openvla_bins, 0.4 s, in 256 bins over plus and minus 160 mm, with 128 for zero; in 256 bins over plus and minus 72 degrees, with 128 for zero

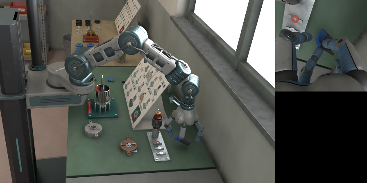R 191 194 1379, -7 83 55, 98 16 -12, 96, tips 0 -43 157, 17 0 158, 0 72 158, -5 0 153. Base. Camera 919, 8 -86 -50

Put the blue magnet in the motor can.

128 128 127 128 130 130 152 128 128 128 128 128 128 128 128 128 128 128 128 128 128 128
